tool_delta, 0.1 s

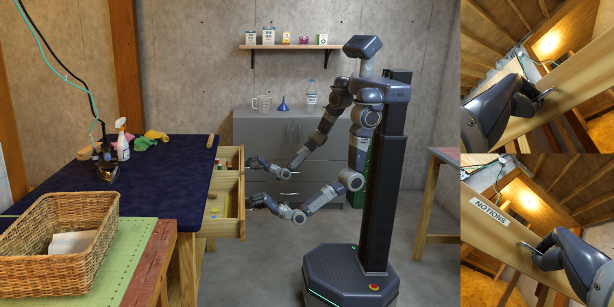R 96 742 1994, -97 26 3, -26 -97 1, 0, tips 15 45 122, 18 53 125, 5 48 123, -12 45 120, -27 59 108. L 79 742 1490, -97 26 3, 26 97 -1, 0, tips 15 -45 122, 22 -51 124, 4 -48 123, -12 -45 120, -27 -51 109. Base. Camera 1511, 0 32 95, 100 0 0

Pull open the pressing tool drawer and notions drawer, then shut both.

R500504503501500500500t504528485i501482491m500497498r500499500l501500500 L500497504500500500500t504473485i498515493m500503498r500500500l500501500 B500500500
